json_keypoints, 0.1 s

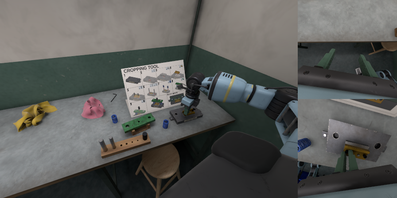R 461 -485 61, 0 0 -100, 25 -97 0, 9. L 461 330 146, 42 -20 -89, -44 -90 0, 68. Base. Head -32 39. Camera 177 -45 545, 66 -41 -63, -53 -85 0
{"right": {"points": [461.0, -485.1, 181.4, 457.1, -471.4, 61.4, 464.2, -499.1, 61.5]}, "left": {"points": [411.3, 353.9, 252.5, 442.0, 290.1, 146.1, 480.7, 369.0, 146.3]}, "base": [0.0, 0.0, 0.000], "head": [-0.558, 0.682]}

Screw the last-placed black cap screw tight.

{"right": {"points": [460.7, -483.7, 181.4, 460.3, -473.6, 61.4, 460.3, -493.9, 61.4]}, "left": {"points": [411.3, 353.9, 252.5, 442.0, 290.1, 146.1, 480.7, 369.0, 146.2]}, "base": [-0.1, -0.1, 0.000]}
